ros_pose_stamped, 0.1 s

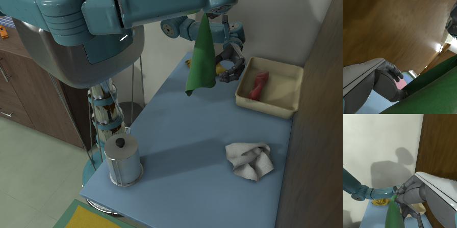R 427 121 1282, -59 29 -75, 26 95 16, 0, tips 13 46 124, 22 50 126, 4 48 126. L 477 110 1113, -20 -96 -17, -98 21 -1, 35, tips 15 -21 125, 21 -71 125, 4 -72 125. Base. Camera 791 -495 1582, -45 55 -70, 77 63 0
right_pose: {position: {x: 0.4265, y: 0.1213, z: 1.2820}, orientation: {x: -0.094, y: -0.931, z: -0.121, w: 0.331}}
right_gripper: {position: 0.0000}
right_thumb: {thumb_x: 0.0128, thumb_y: 0.0463, thumb_z: 0.1243}
right_index: {index_x: 0.0224, index_y: 0.0497, index_z: 0.1255}
right_middle: {middle_x: 0.0038, middle_y: 0.0478, middle_z: 0.1257}
left_pose: {position: {x: 0.4768, y: 0.1105, z: 1.1131}, orientation: {x: 0.478, y: -0.596, z: 0.409, w: 0.498}}
left_gripper: {position: 0.0352}
left_thumb: {thumb_x: 0.0151, thumb_y: -0.0214, thumb_z: 0.1245}
left_index: {index_x: 0.0212, index_y: -0.0714, index_z: 0.1254}
left_middle: {middle_x: 0.0043, middle_y: -0.0719, middle_z: 0.1253}
base: {forward: 0.0000, left: 0.0000, turn_left: 0.000}

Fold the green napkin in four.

right_pose: {position: {x: 0.4266, y: 0.1211, z: 1.2821}, orientation: {x: -0.094, y: -0.931, z: -0.121, w: 0.331}}
right_thumb: {thumb_x: 0.0179, thumb_y: 0.0726, thumb_z: 0.1121}
right_index: {index_x: 0.0188, index_y: 0.0296, index_z: 0.1154}
right_middle: {middle_x: 0.0050, middle_y: 0.0375, middle_z: 0.1199}
left_pose: {position: {x: 0.4774, y: 0.1110, z: 1.1099}, orientation: {x: 0.478, y: -0.597, z: 0.409, w: 0.498}}
left_gripper: {position: 0.0351}
left_thumb: {thumb_x: 0.0154, thumb_y: -0.0215, thumb_z: 0.1248}
left_index: {index_x: 0.0213, index_y: -0.0716, index_z: 0.1256}
left_middle: {middle_x: 0.0043, middle_y: -0.0723, middle_z: 0.1256}
base: {forward: 0.0000, left: 0.0001, turn_left: 0.000}
